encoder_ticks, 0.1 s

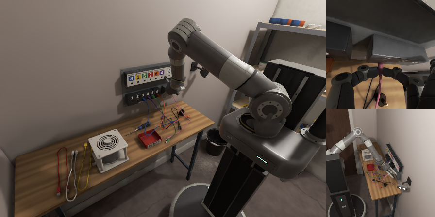R joints 61 61 -41 105 -21 -19 133, -63 -689 980, -30 -62 -72, -93 3 36, 5, tips 0 -16 156, 30 126 156, 0 13 158, -30 126 156. Torso joints 918. Base. Camera 658 162 1562, -52 -66 -55, -81 58 7
2747,2739,1578,3248,1811,1830,3564,5,0,-16,156,30,126,156,0,13,158,-30,126,156,918,0,0,2048

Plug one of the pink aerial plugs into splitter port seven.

2767,2738,1597,3220,1784,1857,3564,0,0,2,146,30,125,156,0,-16,139,-30,126,155,918,0,0,2048
